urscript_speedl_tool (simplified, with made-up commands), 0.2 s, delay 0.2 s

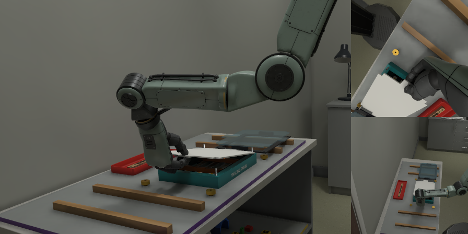R 5 271 1073, 52 38 76, -21 93 -31, 0, tips 19 46 148, 29 62 149, 7 63 148, -13 40 81. Base. Camera 370, -1 15 99, 100 6 0

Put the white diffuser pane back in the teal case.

speedl(in_tool([0.001, 0.025, 0.009, -0.29, 0.00, -0.02]), a=5)
rq_move(255)
set_thumb([0.000, 0.000, 0.000])
set_index([0.000, 0.000, 0.000])
set_middle([0.000, 0.000, 0.000])
set_ring([0.000, 0.000, 0.000])
set_base([0.000, 0.000, 0.00])
